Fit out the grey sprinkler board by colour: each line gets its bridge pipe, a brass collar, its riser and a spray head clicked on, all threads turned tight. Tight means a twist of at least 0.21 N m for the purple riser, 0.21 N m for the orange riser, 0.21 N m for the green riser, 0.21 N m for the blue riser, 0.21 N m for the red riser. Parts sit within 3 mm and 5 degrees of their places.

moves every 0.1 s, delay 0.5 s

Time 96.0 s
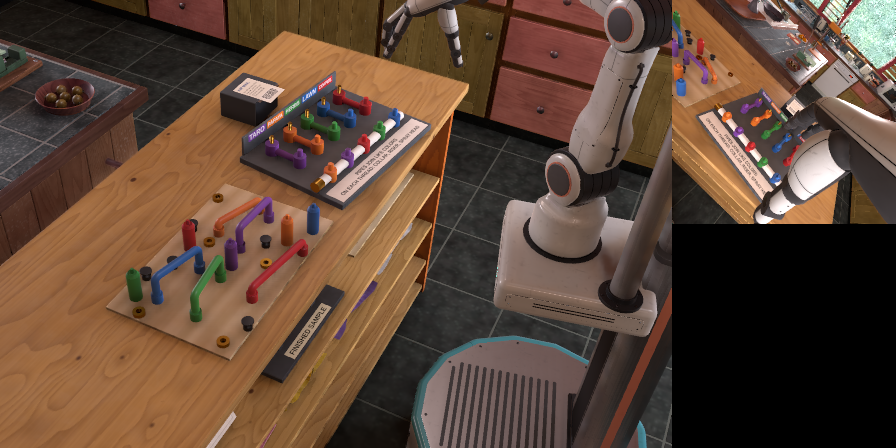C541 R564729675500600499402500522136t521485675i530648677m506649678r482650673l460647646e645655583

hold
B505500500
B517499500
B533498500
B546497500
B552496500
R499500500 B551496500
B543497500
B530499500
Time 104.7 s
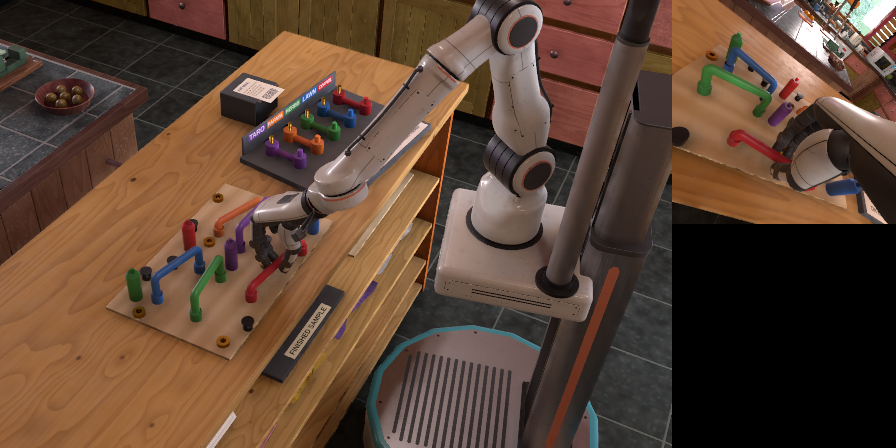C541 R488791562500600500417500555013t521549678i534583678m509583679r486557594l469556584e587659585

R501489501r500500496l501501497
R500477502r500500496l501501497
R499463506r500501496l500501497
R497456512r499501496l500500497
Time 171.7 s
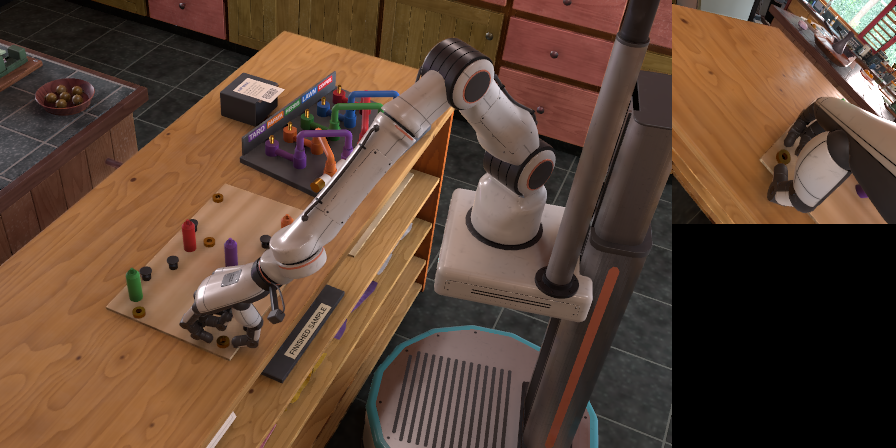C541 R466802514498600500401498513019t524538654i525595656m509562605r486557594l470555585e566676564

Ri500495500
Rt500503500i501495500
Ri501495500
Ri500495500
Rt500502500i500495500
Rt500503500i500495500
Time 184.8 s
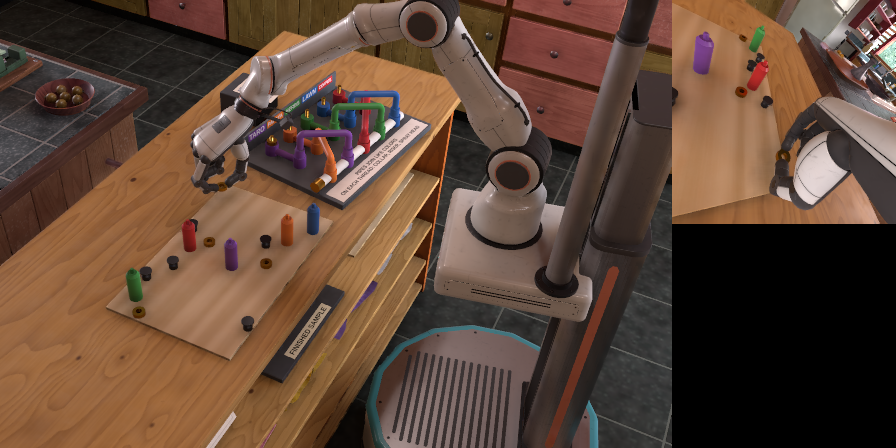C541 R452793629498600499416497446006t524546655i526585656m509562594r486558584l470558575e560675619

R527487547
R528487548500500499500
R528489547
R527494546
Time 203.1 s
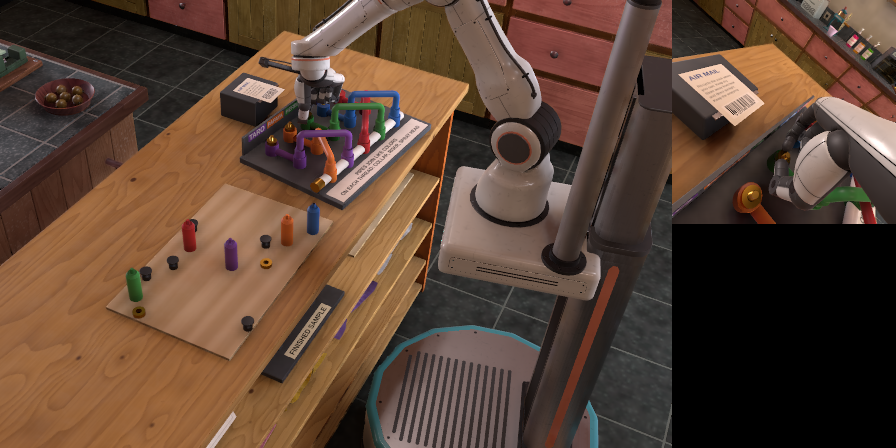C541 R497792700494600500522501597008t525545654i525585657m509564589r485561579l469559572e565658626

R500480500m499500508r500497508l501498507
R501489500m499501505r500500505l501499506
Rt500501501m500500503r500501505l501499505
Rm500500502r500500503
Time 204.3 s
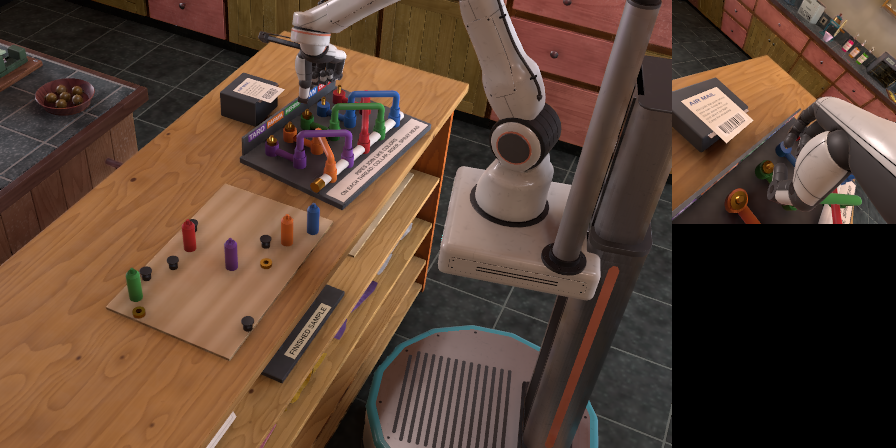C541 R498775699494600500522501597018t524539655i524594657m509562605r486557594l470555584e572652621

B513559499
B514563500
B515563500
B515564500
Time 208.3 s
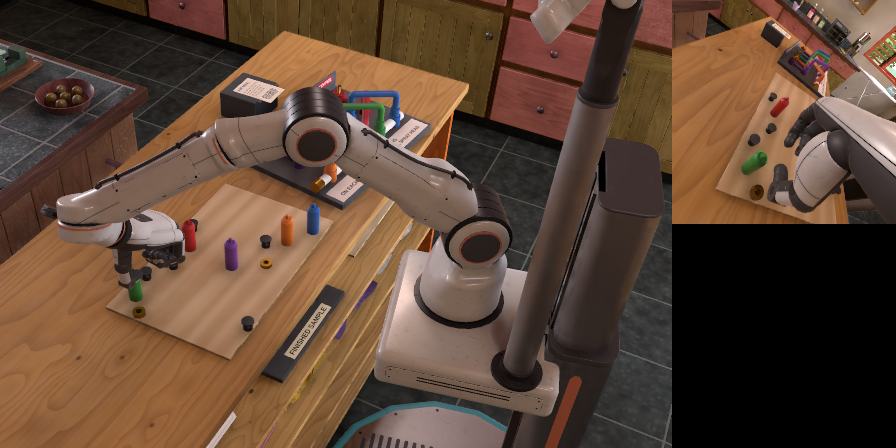C541 R424785535502600503553496585019t524538655i524595657m509562605r486557594l470556584e502681515

hold
hold
hold
hold
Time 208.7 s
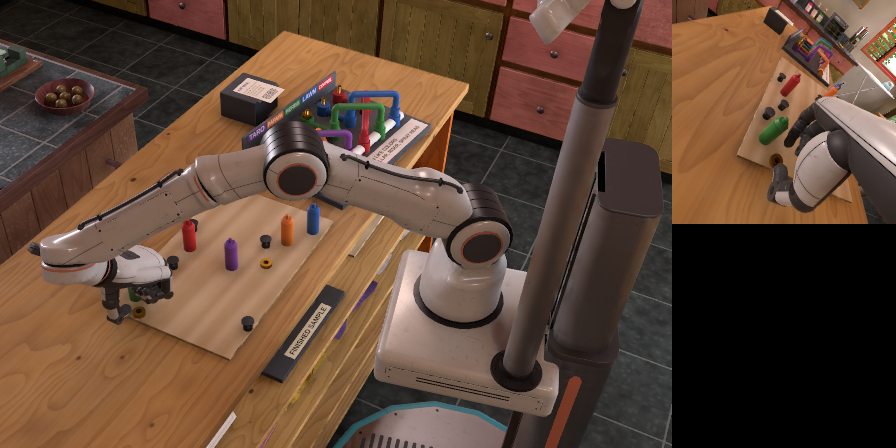C541 R421798529502600503554497584019t524538655i524595657m509562605r486557594l470556584e498689513

R501499502
hold
R502499502
hold
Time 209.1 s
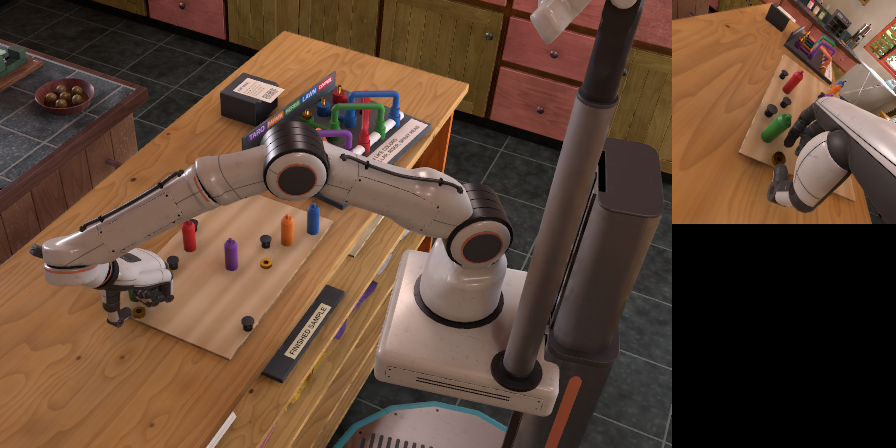C541 R421798529502600502554498584019t524538655i524595657m509562605r486557594l470556584e498688513

R501499501
hold
R501503501
R502508501
R502511500
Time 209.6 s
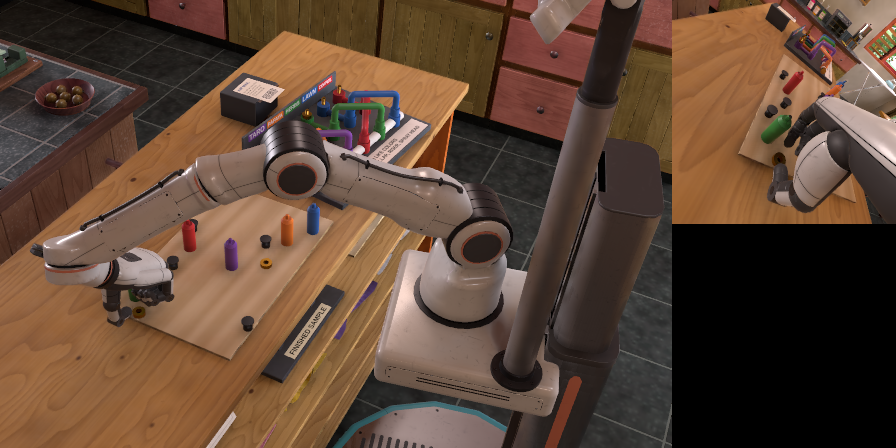C541 R422798530501600502554498584019t524538655i524595657m509562605r486557594l470556584e498688513

R501510500
R501506501
R501502501
Ri500501500
hold
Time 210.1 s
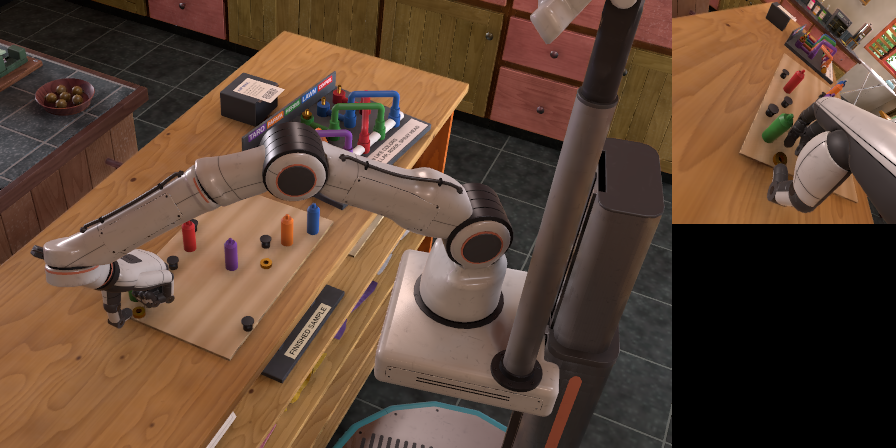C541 R422800530502600502554498584019t524538655i524595657m509562605r486557594l470556584e498690513

hold
Rt500505500i500496501
hold
hold
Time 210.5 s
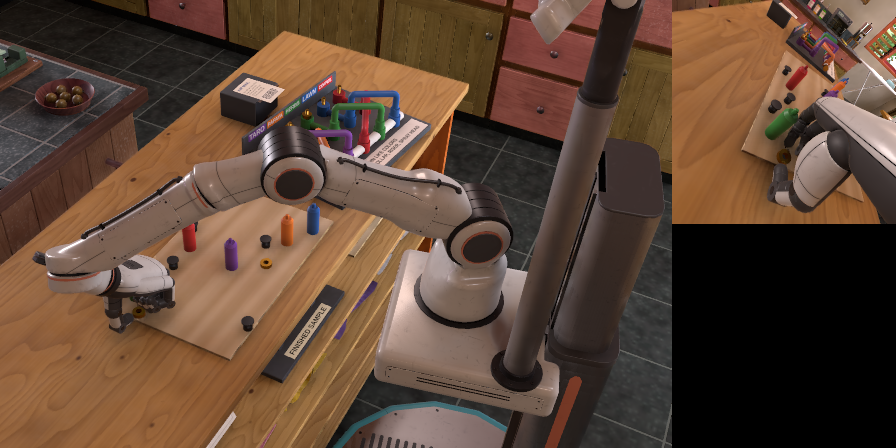C541 R422803530502600502554497584019t524538655i524595656m509562605r486557594l470556584e497691513

Rt500502500i500495500
hold
Rt500501500i500495500
Rt500502500i500496500
Rt500503500i500496500
Rt500499500i500500501
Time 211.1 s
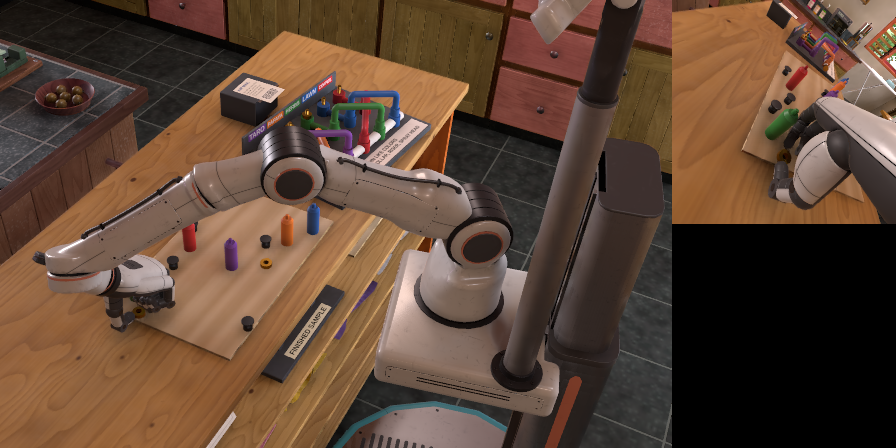C541 R422802530501600502554497584013t524543654i524592656m509562605r486557594l470556584e497691513

Rt501504498i501496498m500500498r500500498l500500499
Rt502509496i502491496m500500495r500500496l500500496
Rt502514494i502487494r500500496l501501496
R501498501m500500495r500500496l501501496
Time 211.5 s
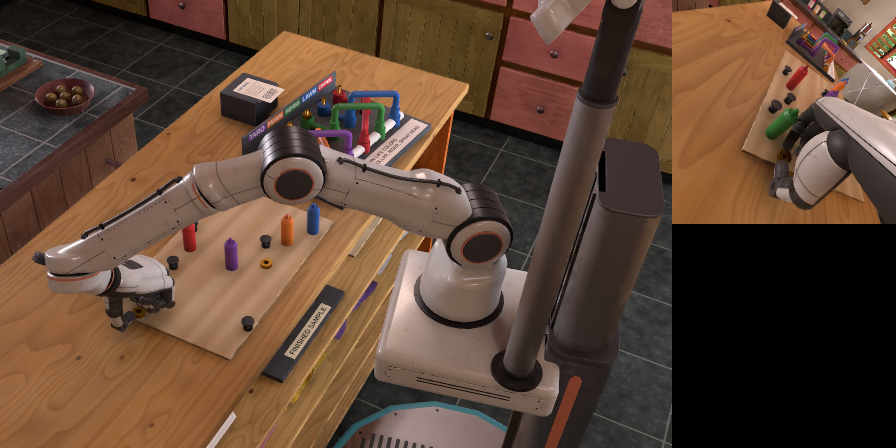C541 R421802530501600502554498584009t524545655i525587656m509562605r486557594l470556584e497691513

R501494501t500513495i502486494m500500496r500500496l501501496
R501487501m500500496r500501496
R501479501m500500496r500501496l500501497
R503470504m500500496r500501496l500501497
R505460510m500500496r500501496l500501497
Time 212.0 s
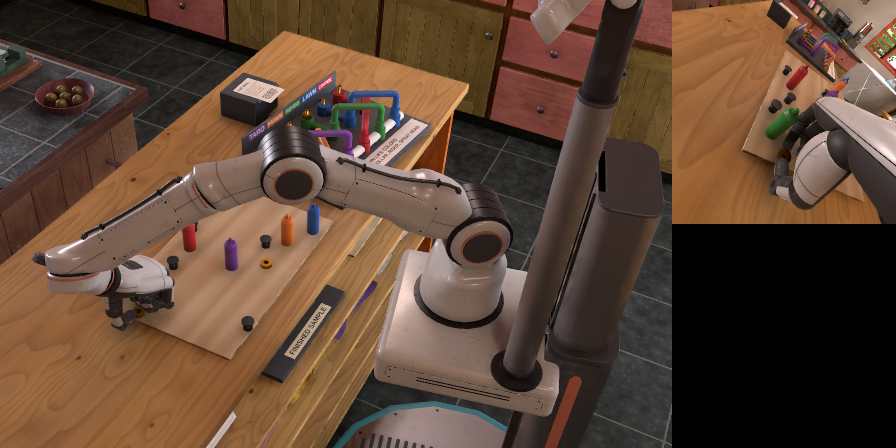C541 R422802530502600502554498584006t526546653i525586656m509562600r486557589l470556580e497691513

R509458520i503486493m500501496r499501496l500501497
R514463531500498499500
R518473541500497499500m500502498r499502498l500501498
R520481547501498499500
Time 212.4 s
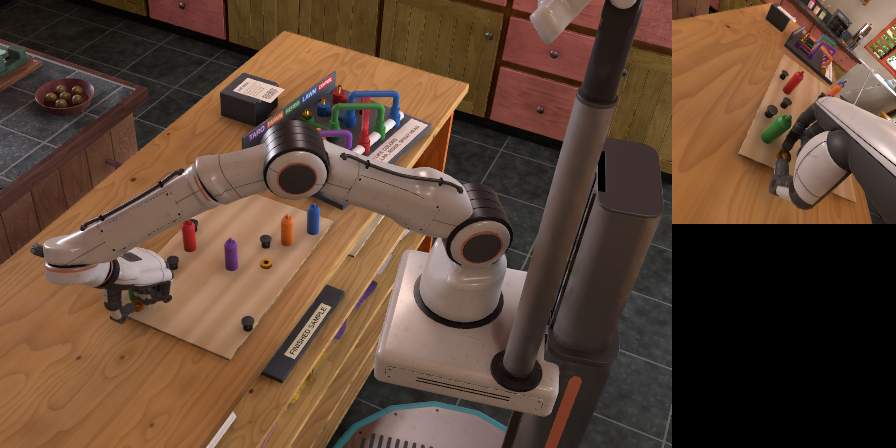C541 R422794530501600502554498584006t525546654i525586656m509562594r486558584l470558576e500686514

R522489550501498500500
R522495550501497500500
R522498550
R522500551501498499500
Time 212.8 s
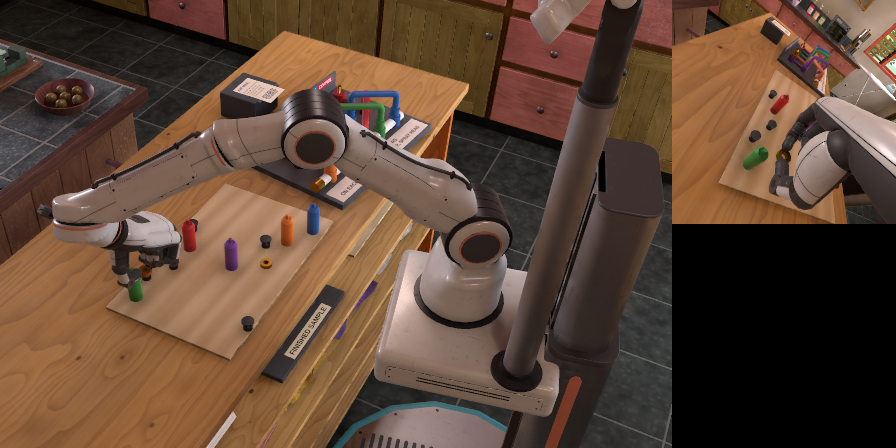C541 R427779542501600501552498586007t525546654i526586656m509563590r486559580l469559573e508673519

R522500551501497500500m500500499r500502499
R522500550501497500500
R523500551501498500500
R522501551501498500500
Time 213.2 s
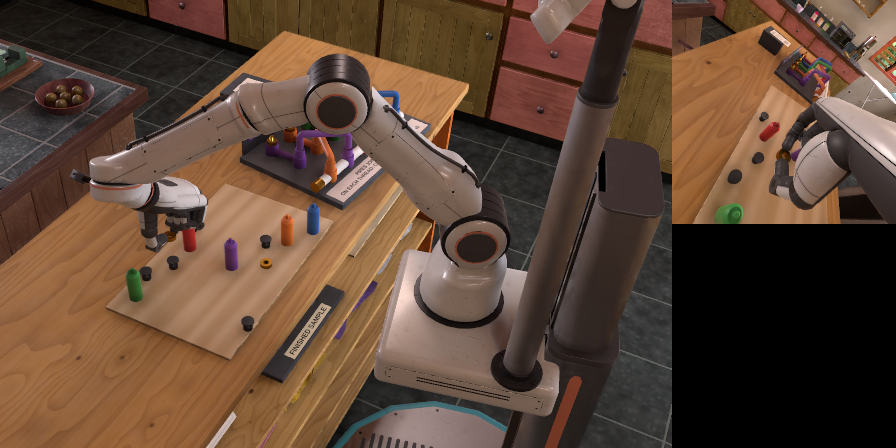C541 R437776563501600501548498587007t525546654i526586656m509564590r486560580l469559572e516664528

R521501550501498500500
R522501550501498500500
R522500550501497500500
R522499550501497500500
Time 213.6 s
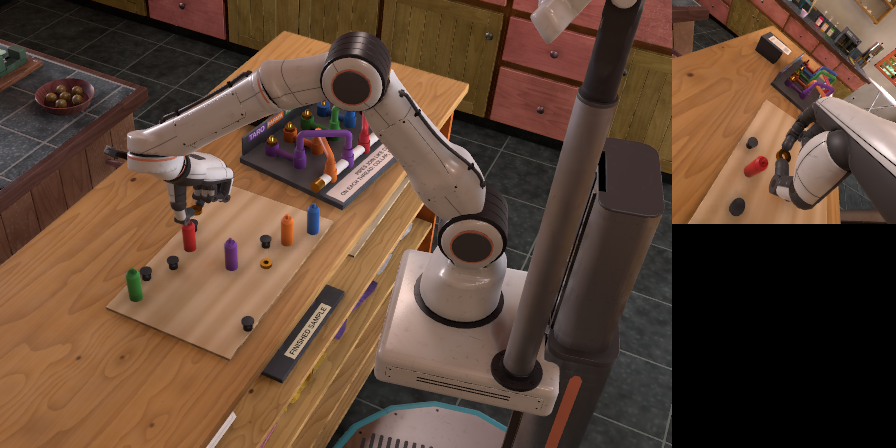C541 R447776585501600501545498589007t525547654i526586656m509564589r486561579l469559572e523659536

R522500549501498500500
R522500550502498500500
R522500551502498500500
R522500550501498500500
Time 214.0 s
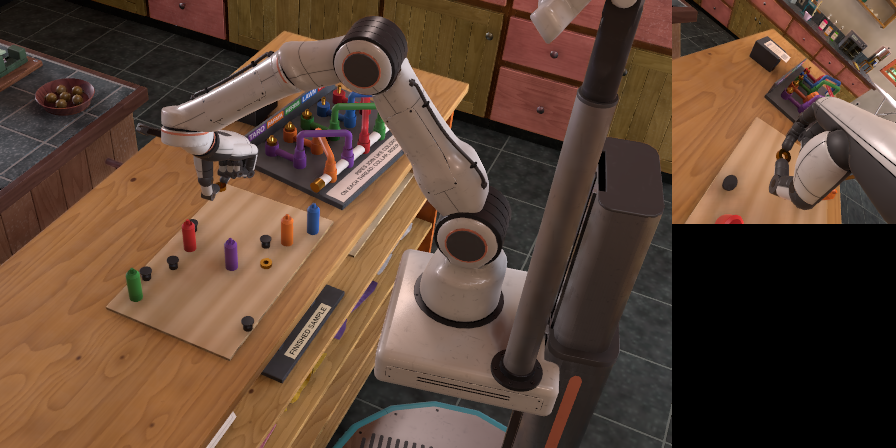C541 R457777607501600501541499591007t525547654i526586656m509564589r486561579l469559572e528656544

R521500550501497500500
R521500549501497500500
R522501550502498500500
R522501550502498501500
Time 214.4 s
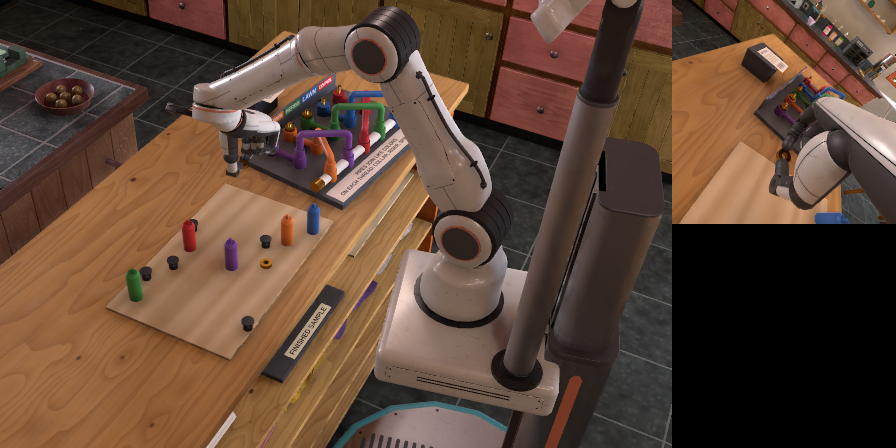C541 R467777628501600501538498593007t525547654i526586656m509564589r486561579l469559572e533656552

R521500550501497501500
R522500549501497500500
R522500549502498500500
R522500550502498500500
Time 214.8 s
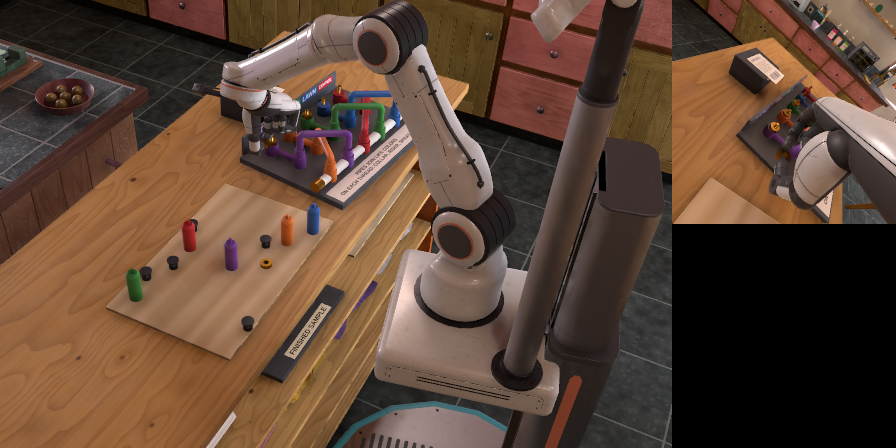C541 R477778650501600501534499594007t525547654i526586656m509564589r486561579l469559572e536658560

R521500550501498501500
R521500551501498501500
R522500550502498500500
R522501549502498500500
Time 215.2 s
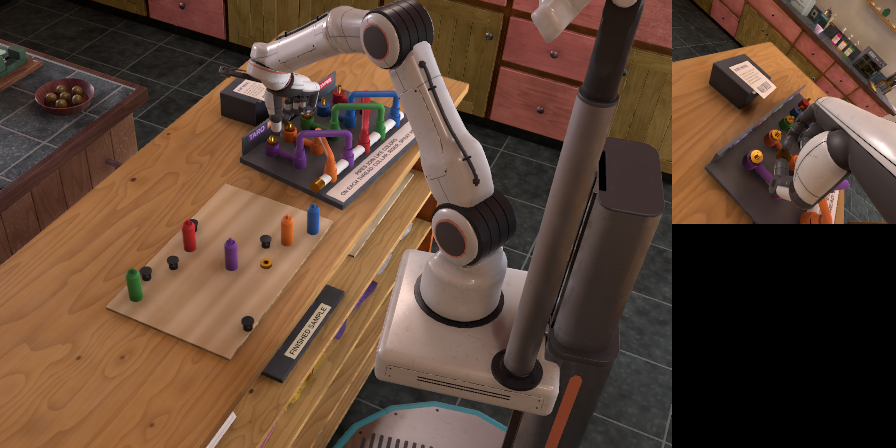C541 R487779671501600501530499595007t525547654i526586656m509564589r486561579l469559572e539661570

R521503548501498501500
R520505547502498501500
R517508539502498500500t500512496i502485492
R511511526502498500500
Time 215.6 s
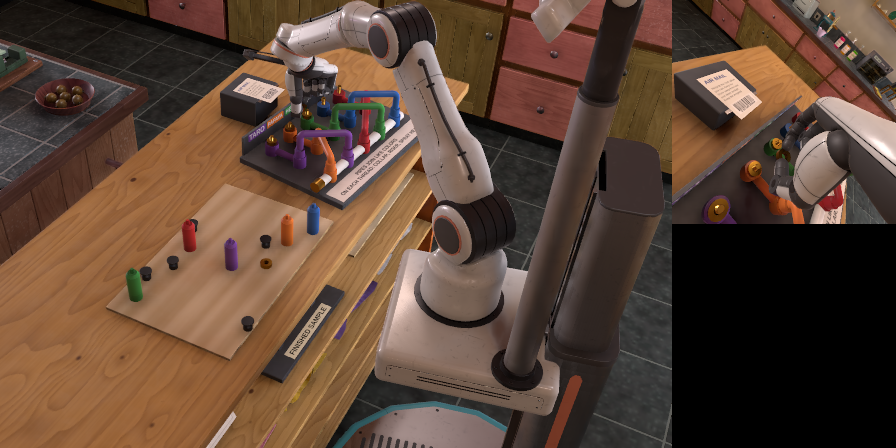C541 R497779693501600501526499596007t525547654i526586656m509564589r486561579l469559572e542668581

R505509513
R502504505
hold
Rt501514493i502488493
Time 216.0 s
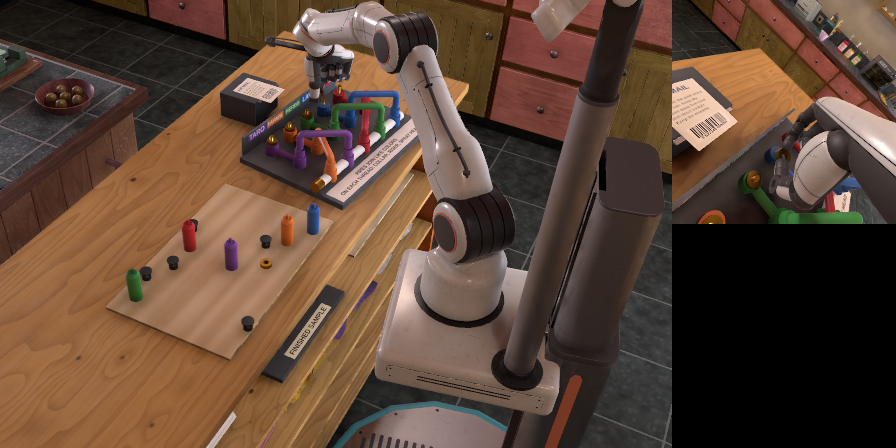C541 R505781710500600501523499597007t525547654i526586656m509564589r486561579l469559572e544676590

hold
hold
R500498498
R499498497
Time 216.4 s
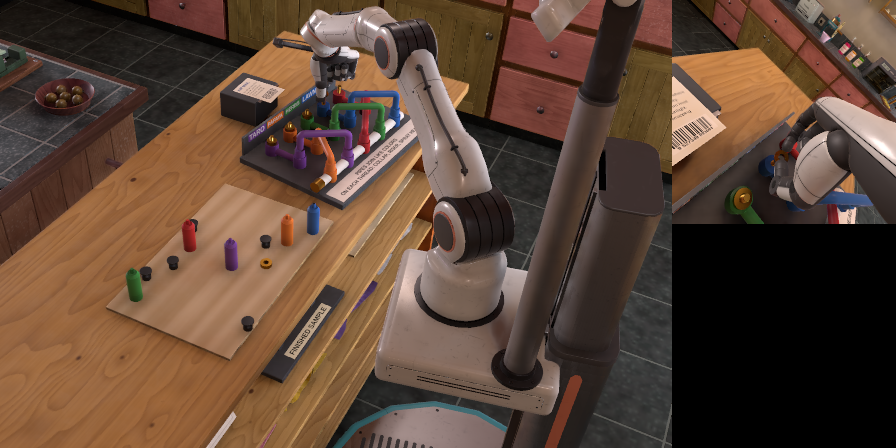C541 R507785716500600502522498598007t524545656i526584655m509564589r486561579l469559572e545682594

hold
hold
hold
R503501499497500506500
R505503500494500511500
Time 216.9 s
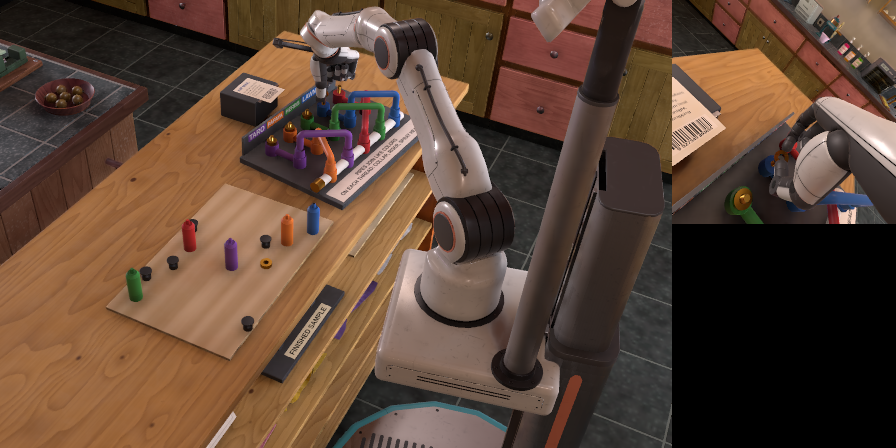C541 R507785716500600502522498597007t524545655i526584655m509564589r486561579l469559572e545681594

R506504501494500510500
R503504500496500507500
R502505499498500504500t501515493i502489495
R501506499
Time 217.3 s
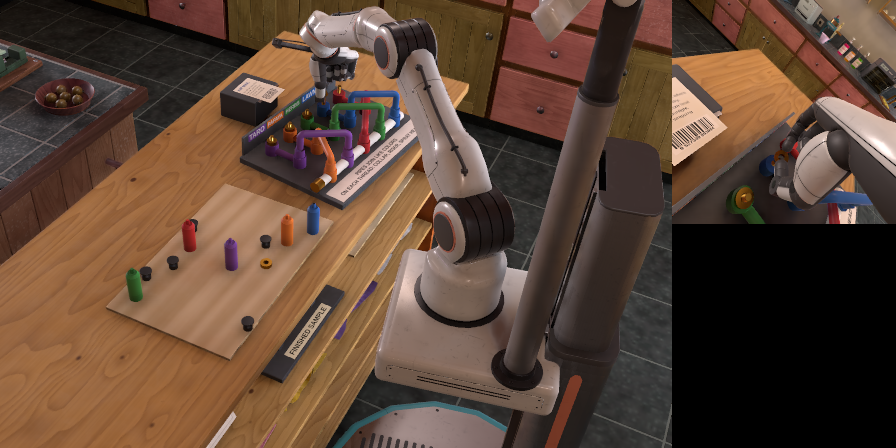C541 R507785716500600502522498597007t524545655i526584655m509564589r486561579l469559572e545681594

R501507499
R501507499
R500510498
R500509498
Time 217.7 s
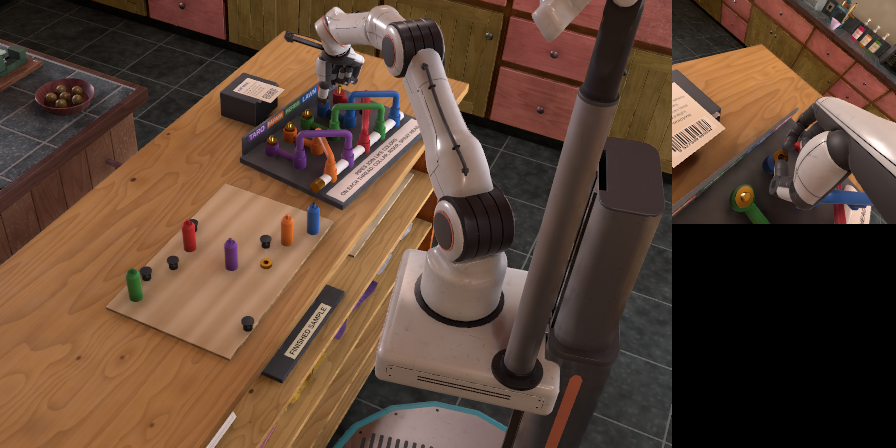C541 R507787716487599495522508597007t524545656i526583655m509564589r486561579l469559572e549682596

hold
hold
Rt501508497i501494498
R501501499t500499500i500499500
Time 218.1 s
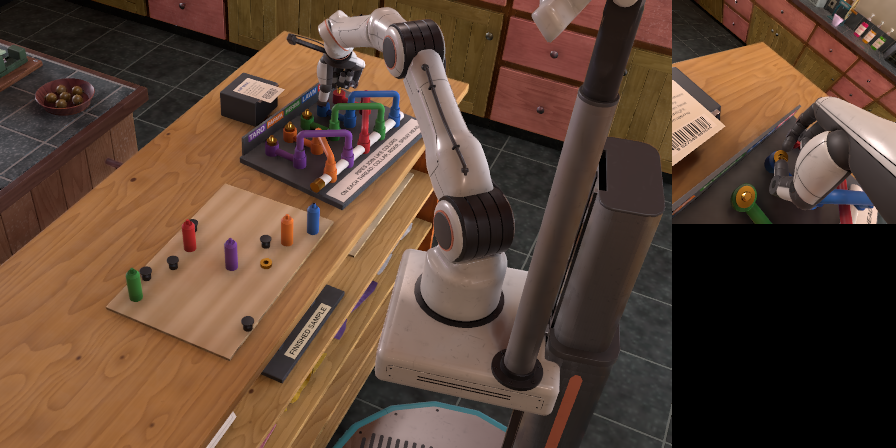C541 R507790716486599495522508597007t524546655i525584656m509564589r486561579l469559572e549684597

R501500499i500501500
R500498499t500498500i500502500
R500487498t500497500i500503500
R500473496t500497500i499504500m500500501r500500501l500500501
R499461488t500493500i499509501m500499507r500499502l500499502
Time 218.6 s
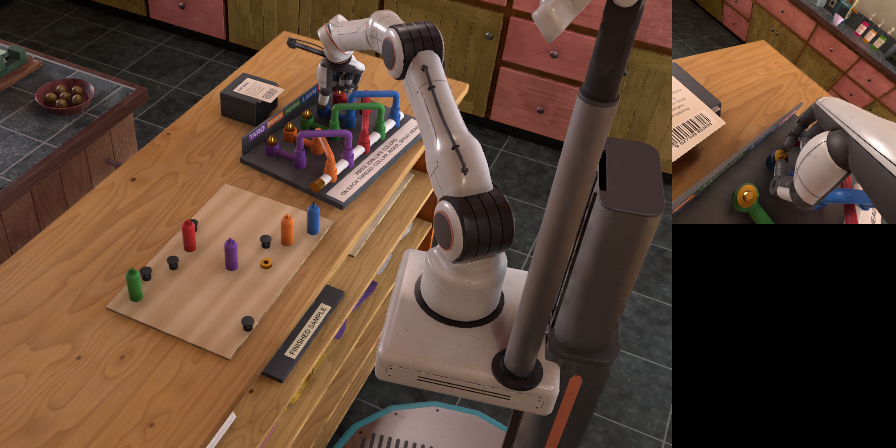C541 R507791715486599495522508597007t524546655i526584655m509564589r486561579l469559572e549684597

R497457477500501500500t500495500m500499508r500497509l501497507
R495463463500504499500m500500508r500498505l502496507
R494473452500506498500m500500508r500498509l501498508
R492484446500506497500m500499507r500499507
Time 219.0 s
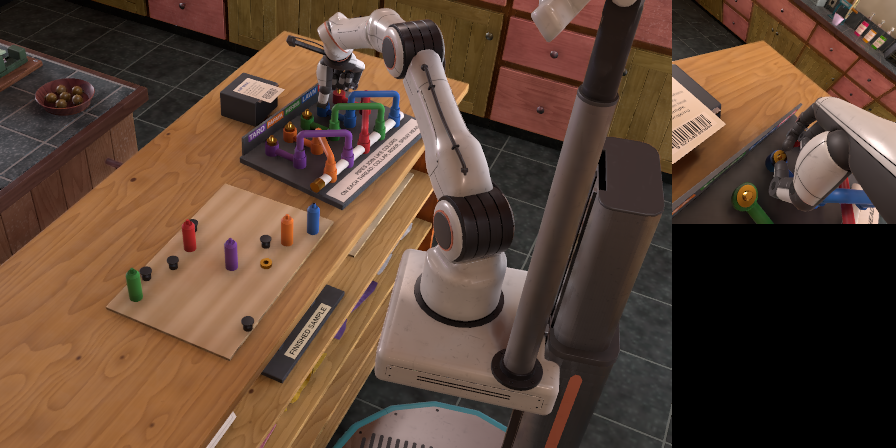C541 R507787715486599495522508597012t524543655i525587656m509564589r486561579l469559572e550681596

R492491444500506497500m500499506r500499506l500501504
R492496443499505498500l501500503
R493499444499505498500
R493500443499505498500r500500501
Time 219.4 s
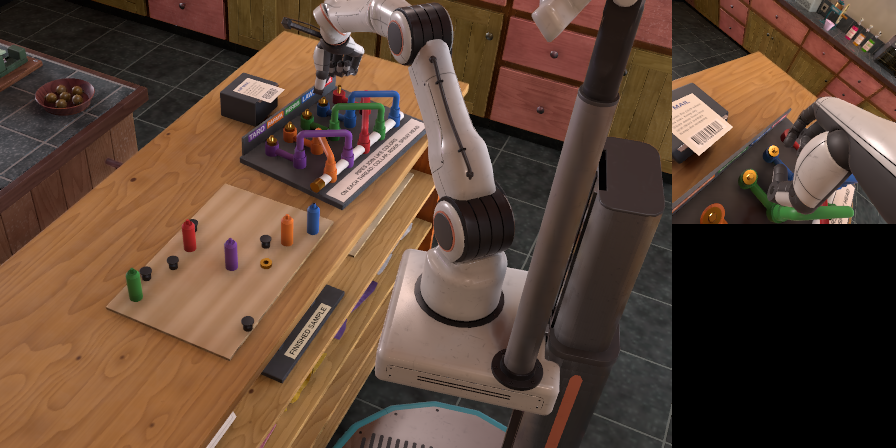C541 R505771701486599497527507596020t524538655i524595657m509563599r486558587l470555580e550666583

R492500442499506498500
R492500443499506497500i499501500
R492501443498505497500
R492501443498505498500
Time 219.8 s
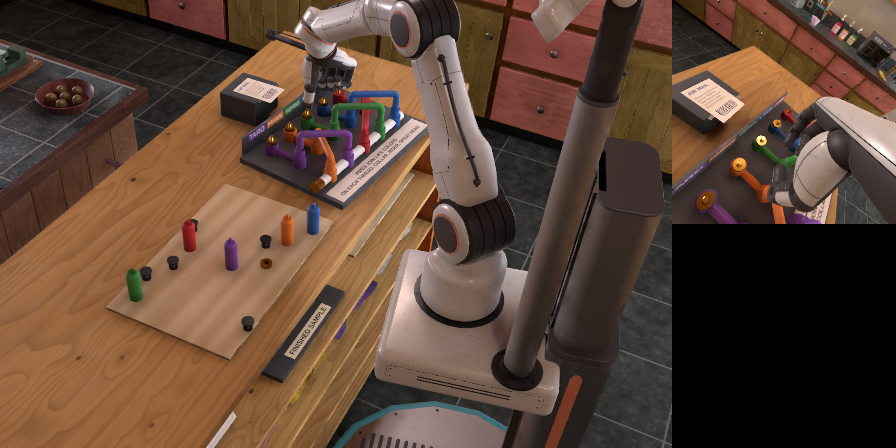C541 R501769678489599499535505594020t524537655i524595657m509562605r486557593l470556584e550655568

R492500444499506498500
R492500443499506498500
R492501444499505498500
R492501444499505498500
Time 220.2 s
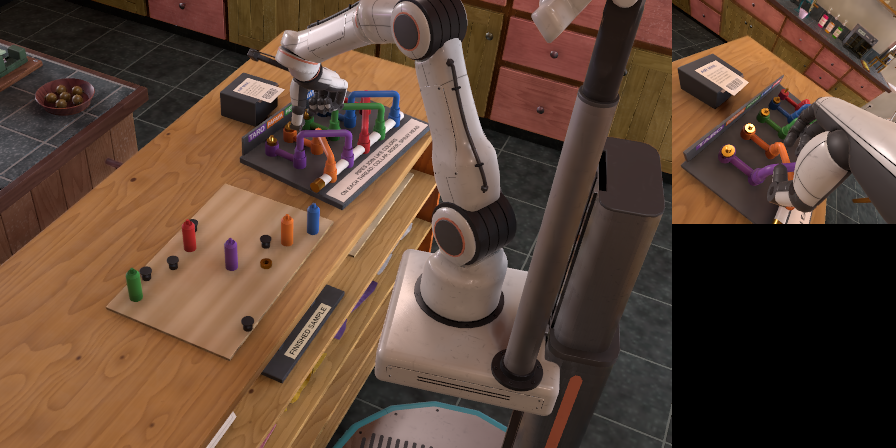C541 R496769653492600500543503590020t524537655i524595657m509562605r486557594l470555585e550649556

R492501444498506498500
R492501443498506498500
R492501443499505498500
R493501444499505498500
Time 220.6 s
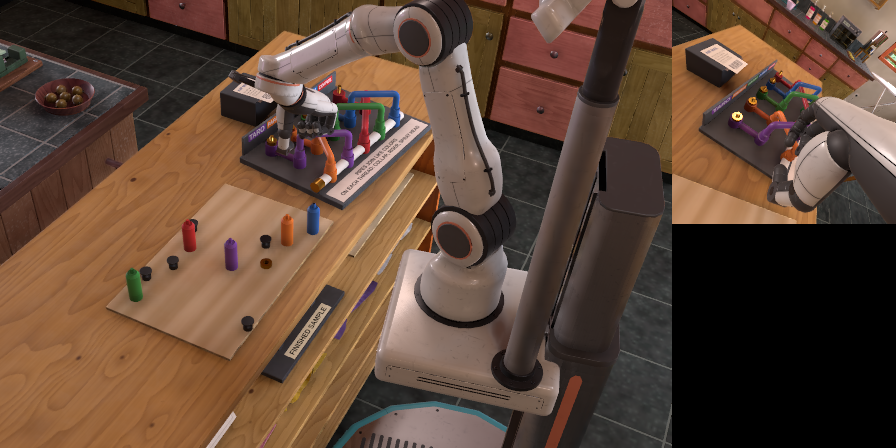C541 R492769629494600502551501586020t524537655i524596657m509562605r486557594l470555585e551646546

R492503445498506498500
R492509445498507498500
R492516447498507498500
R494526454498505498500
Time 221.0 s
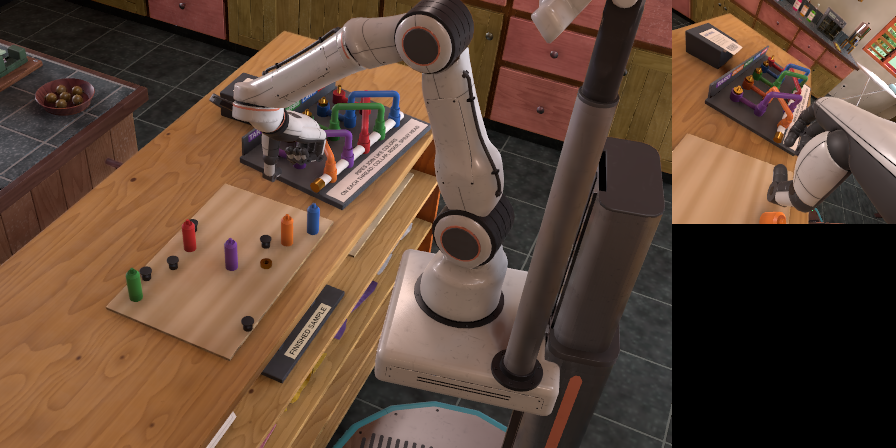C541 R488769605497600503558499582020t524537655i524596657m509562605r486557594l470555585e550644538

R495535462498503498500
R497542473
R498544483
R500538491
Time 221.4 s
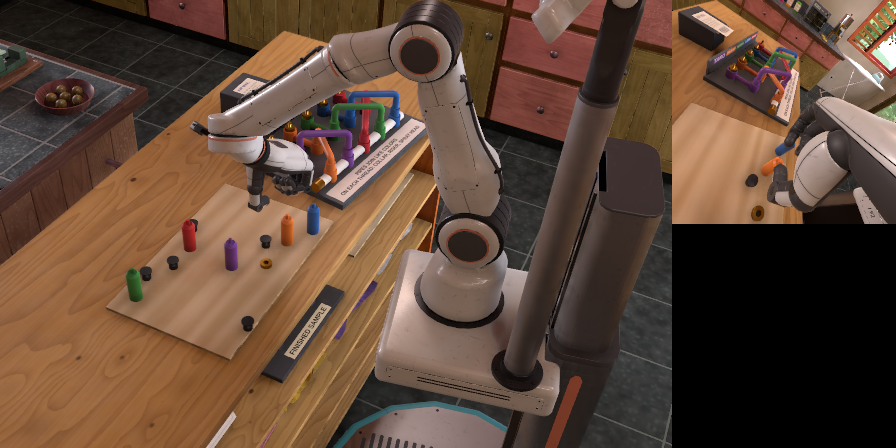C541 R484773582500600503565497576020t524537655i524596657m509562605r486557594l470555585e545646533

R500527497499500501500
R501514499
hold
hold
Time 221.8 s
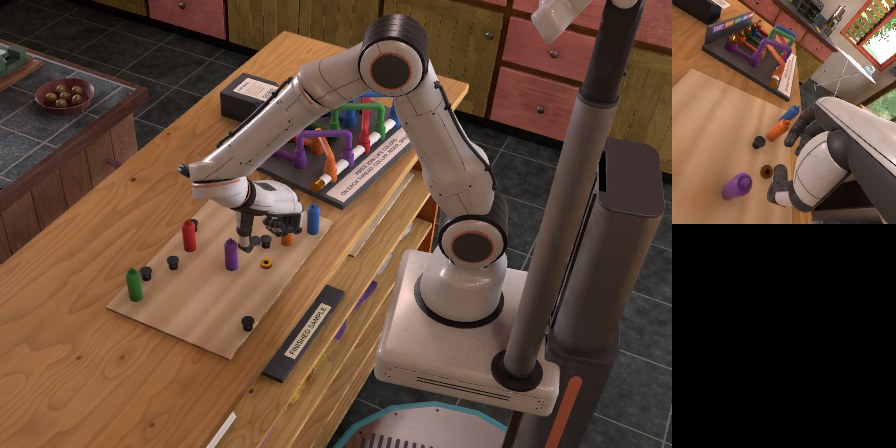C541 R482790570503600503568496574020t524537655i524596657m509562605r486557594l470555585e532652531

hold
hold
hold
R501500501
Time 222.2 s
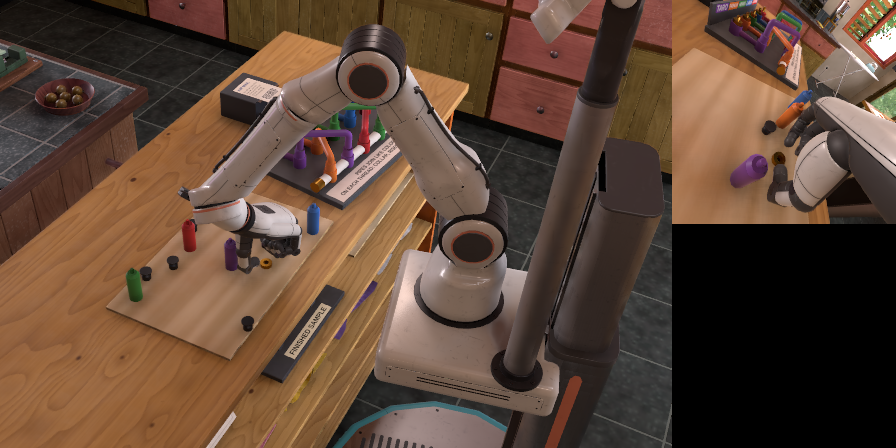C541 R482798569502600502568497574020t524537655i524596657m509562605r486557594l470555585e527655532

R501500502
hold
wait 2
R502505500
R502511500
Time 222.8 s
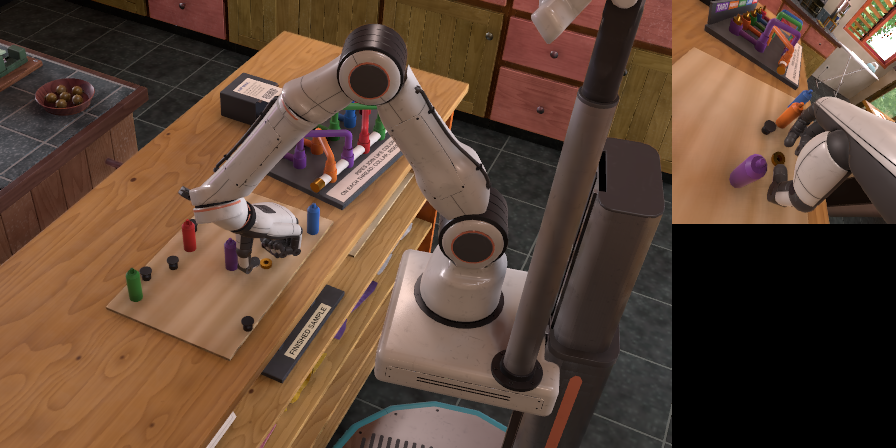C541 R482798569502600502568497574020t524537655i524596657m509562605r486557594l470555585e527655532

R501512500
R500509500
R501505500
hold
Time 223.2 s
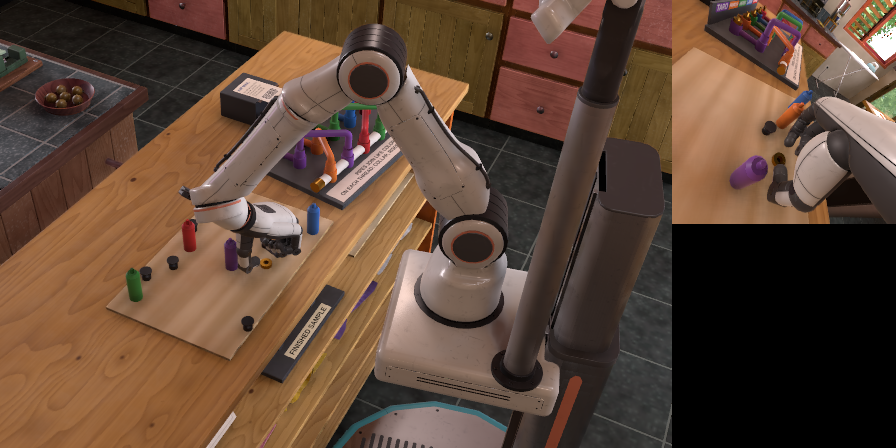C541 R482798569502600502568497574020t524537655i524596657m509562605r486557594l470555585e527655532

hold
Rt501505500i501495500
hold
hold
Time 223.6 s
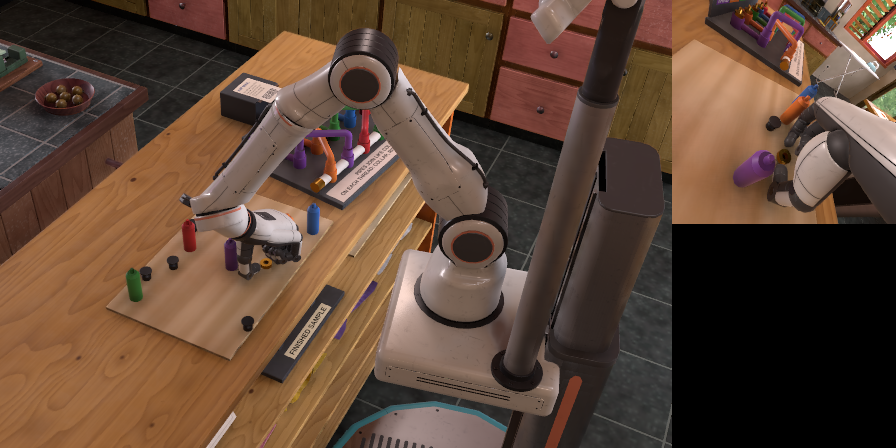C541 R482802569502600502568497574020t524538655i524596656m509562605r486557594l470555585e524657532

Rt500502500i500496500
Ri500496500
Rt500501500i500496500
Rt500503501i501496501
Ri501496501
